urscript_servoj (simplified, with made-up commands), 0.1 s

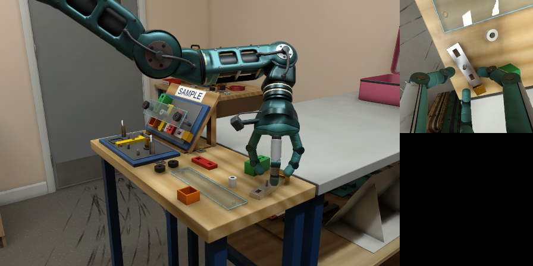R joints 19 45 47 -38 -107 -72, 532 -225 889, 0 0 -100, 69 72 0, 49, tips 0 -33 153, 28 16 152, -28 16 153. Torso joints 725. Base. Camera 22 -719 1192, 52 80 -29, 84 -55 -1
servoj([0.3339, 0.7870, 0.8288, -0.6620, -1.8754, -1.2612])
rq_move(170)
set_thumb([0.000, -0.033, 0.153])
set_index([0.028, 0.016, 0.152])
set_middle([-0.028, 0.016, 0.153])
set_torso([0.725])
set_base([0.000, 0.000, 0.0000])

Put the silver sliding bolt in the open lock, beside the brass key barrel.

servoj([0.3358, 0.8017, 0.7350, -0.6415, -1.8153, -1.2146])
rq_move(169)
set_index([0.029, 0.016, 0.152])
set_middle([-0.029, 0.017, 0.153])
set_base([0.000, 0.000, 0.0003])
